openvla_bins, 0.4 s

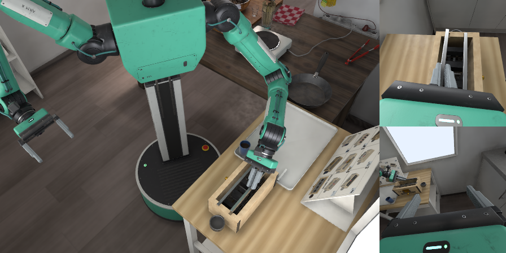R -431 63 1027, 72 69 -10, -66 62 -42, 110. L 234 220 1211, -32 93 17, -70 -36 61, 9. Base. Camera 1242, -6 -62 -78

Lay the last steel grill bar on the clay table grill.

128 128 128 128 128 128 255 129 128 129 128 128 128 0 128 128 128
